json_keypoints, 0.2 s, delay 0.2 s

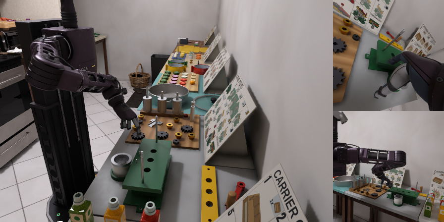R 431 -155 933, 3 -2 -100, 97 -25 4, 81, tips 13 -9 104, 20 84 106, 6 88 105, -8 33 55, -18 33 50. Base. Camera 873 -845 1408, -35 83 -43, 92 39 2
{"arm": {"points": [426.9, -152.0, 1052.9, 381.9, -142.2, 931.3, 479.4, -167.0, 934.8], "thumb": [12.7, -8.7, 103.5], "index": [19.7, 83.9, 105.9], "middle": [5.6, 87.8, 105.4], "ring": [-8.5, 33.4, 55.5], "little": [-18.1, 33.0, 50.2]}, "base": [0.0, 0.0, 0.000]}

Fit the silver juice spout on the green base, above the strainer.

{"arm": {"points": [425.0, -35.1, 1050.5, 377.7, -24.9, 929.7, 475.5, -48.4, 931.3], "thumb": [12.9, -9.3, 103.6], "index": [19.9, 87.4, 104.3], "middle": [5.5, 88.0, 105.4], "little": [-17.9, 33.0, 50.3]}, "base": [-0.1, 0.0, 0.000]}
